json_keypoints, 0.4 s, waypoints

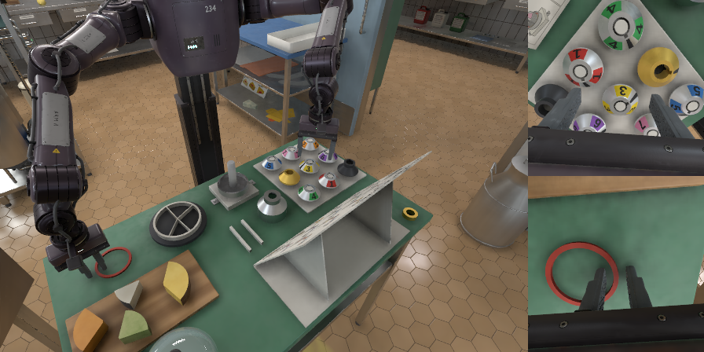R 566 -495 854, 0 0 -100, 18 -98 0, 24. L 549 183 960, 0 0 -100, -66 -75 0, 84. Base. Camera 1103 -301 1505, -66 36 -67, 48 88 0
{"right": {"points": [565.7, -494.2, 974.1, 561.6, -473.0, 854.0, 569.4, -516.3, 854.1]}, "left": {"points": [548.9, 182.6, 1080.4, 514.7, 144.0, 960.2, 583.2, 222.2, 960.5]}, "base": [0.0, 0.0, 0.000]}

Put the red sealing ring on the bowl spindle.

{"right": {"points": [565.3, -494.5, 974.4, 563.4, -485.1, 854.3, 567.0, -504.8, 854.4]}, "left": {"points": [549.0, 182.5, 1080.3, 514.8, 143.9, 960.1, 583.2, 222.2, 960.5]}, "base": [-0.1, 0.0, 0.000]}
